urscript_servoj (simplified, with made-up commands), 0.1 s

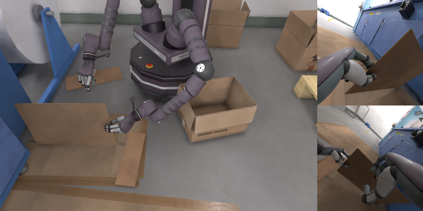R joints -45 63 -23 98 -48 -27 31, 649 189 343, 18 19 -97, 55 79 26, 27, tips 15 12 122, 15 72 122, 6 35 80, -9 32 71, -22 32 63. L joints 76 85 40 87 115 40 -140, 658 346 200, 76 -54 -36, -62 -76 -17, 0, tips 17 -35 139, 24 -48 140, 9 -47 140, -9 -36 57, -23 -35 52. Torso joints 9. Camera 822 1099 1081, -39 -59 -71, -84 55 0
right: servoj([-0.7773, 1.0944, -0.4092, 1.7063, -0.8406, -0.4651, 0.5426])
right: rq_move(195)
right: set_thumb([0.015, 0.012, 0.122])
right: set_index([0.015, 0.072, 0.122])
right: set_middle([0.006, 0.035, 0.080])
right: set_ring([-0.009, 0.032, 0.071])
right: set_little([-0.022, 0.032, 0.063])
left: servoj([1.3242, 1.4774, 0.7065, 1.5185, 2.0030, 0.6985, -2.4486])
left: rq_move(255)
left: set_thumb([0.017, -0.035, 0.139])
left: set_index([0.024, -0.048, 0.140])
left: set_middle([0.009, -0.047, 0.140])
left: set_ring([-0.009, -0.036, 0.057])
left: set_little([-0.023, -0.035, 0.052])
set_torso([0.009])

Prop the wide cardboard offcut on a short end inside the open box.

right: servoj([-0.8022, 1.0752, -0.4236, 1.7551, -0.8057, -0.4733, 0.5159])
right: rq_move(196)
right: set_index([0.015, 0.071, 0.122])
right: set_ring([-0.009, 0.032, 0.070])
right: set_little([-0.022, 0.032, 0.062])
left: servoj([1.3218, 1.2136, 0.7167, 1.7332, 2.2323, 0.5870, -2.6076])
left: set_thumb([0.020, -0.066, 0.125])
left: set_index([0.020, -0.033, 0.132])
left: set_middle([0.004, -0.030, 0.130])
left: set_little([-0.023, -0.036, 0.052])
